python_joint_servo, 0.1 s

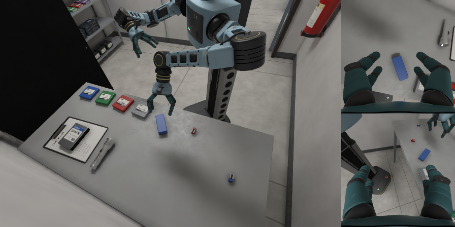R joints 55 40 -42 106 113 -91 30, 390 -49 262, -33 70 -63, 87 49 9, 112, tips 19 -66 131, 19 66 131, -19 66 131, -19 -66 131. L joints -38 115 34 129 -111 80 32, 451 352 188, 35 39 -85, 86 -49 13, 74, tips 19 45 131, 19 -45 131, -19 -45 131, -19 45 131. Torso joints 750. Camera 498 807 753, -11 -59 -80, -93 34 -12
right.servo_j([0.952, 0.691, -0.728, 1.858, 1.977, -1.583, 0.528])
right.gripper.move(0.112)
right.move_thumb(0.019, -0.066, 0.131)
right.move_index(0.019, 0.066, 0.131)
right.move_middle(-0.019, 0.066, 0.131)
right.move_ring(-0.019, -0.066, 0.131)
left.servo_j([-0.672, 2.005, 0.585, 2.247, -1.933, 1.392, 0.565])
left.gripper.move(0.074)
left.move_thumb(0.019, 0.045, 0.131)
left.move_index(0.019, -0.045, 0.131)
left.move_middle(-0.019, -0.045, 0.131)
left.move_ring(-0.019, 0.045, 0.131)
torso.move(0.750)

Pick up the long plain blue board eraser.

right.servo_j([0.953, 0.692, -0.727, 1.859, 1.979, -1.584, 0.529])
left.servo_j([-0.890, 2.242, 0.642, 2.069, -1.806, 1.344, 0.775])
left.move_index(0.019, -0.044, 0.132)
left.move_middle(-0.019, -0.044, 0.132)
left.move_ring(-0.019, 0.044, 0.132)
